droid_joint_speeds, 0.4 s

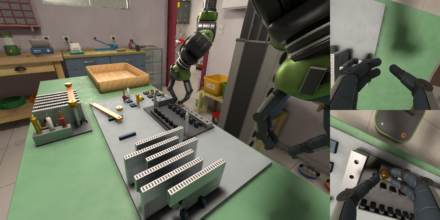R joints -41 1 89 -37 -96 -81, 405 -20 66, -2 4 -100, -50 86 5, 20, tips 0 -18 145, 12 20 146, -12 18 146. L joints 16 14 91 -40 -97 -104, 523 418 178, 0 0 -100, -16 99 0, 16, tips 0 17 145, 12 -16 146, -12 -16 146. Torso joints 824. Base. Camera 804 479 348, -48 -74 -47, -85 53 2

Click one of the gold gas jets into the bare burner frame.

[-0.15, 0.03, -0.02, -0.07, -0.12, 0.10, 0.81, 0.000, -0.002, 0.000, 0.000, -0.005, 0.000, 0.000, 0.000, 0.000, 0.00, 0.00, 0.00, 0.00, 0.00, 0.00, 0.87, 0.000, 0.000, 0.000, 0.000, 0.000, 0.000, 0.000, 0.000, 0.000, 0.000, 0.000, 0.000, 0.000]
